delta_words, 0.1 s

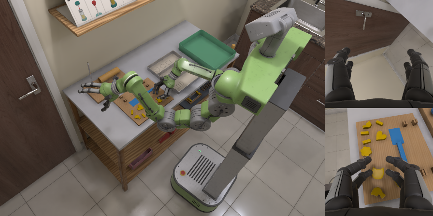R 73 1269 1020, -52 77 -37, -58 0 81, 32, tips 18 -24 146, 18 24 147, -18 24 147, -18 -24 147. L -256 972 742, -76 65 11, 63 76 -13, 126, tips 18 74 147, 18 -74 147, -18 -74 147, -18 74 147. Base. Camera 2190, 6 81 58, 100 -8 0

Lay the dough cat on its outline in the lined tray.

R right 4 down 15 near 1 tipaway 0 close 1t500500500i500500500m500500500r500500500 L right 0 B500500500
